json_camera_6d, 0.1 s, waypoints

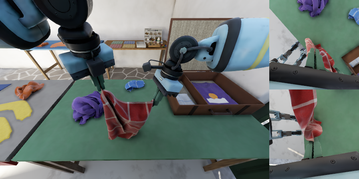R 86 51 374, -26 81 53, -19 -58 79, 2. L -116 -11 300, -4 65 76, 76 -47 45, 3. Base. Head 0 41. Camera 1378, 0 -75 -66
{"right": {"position": [0.086, 0.051, 0.374], "rotation": [-0.947, -0.104, -0.302, -0.188, -0.583, 0.790], "gripper": 0.002}, "left": {"position": [-0.116, -0.011, 0.300], "rotation": [-0.646, -0.595, 0.478, 0.762, -0.469, 0.447], "gripper": 0.003}, "base": [0.000, 0.000, 0.000], "head": [-0.001, 0.722]}

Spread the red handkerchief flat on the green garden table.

{"right": {"position": [0.090, 0.043, 0.351], "rotation": [-0.974, -0.067, -0.218, -0.134, -0.604, 0.785], "gripper": 0.000}, "left": {"position": [-0.131, 0.006, 0.305], "rotation": [-0.838, -0.419, 0.350, 0.544, -0.594, 0.592], "gripper": 0.006}, "base": [0.000, 0.000, 0.000], "head": [-0.001, 0.739]}
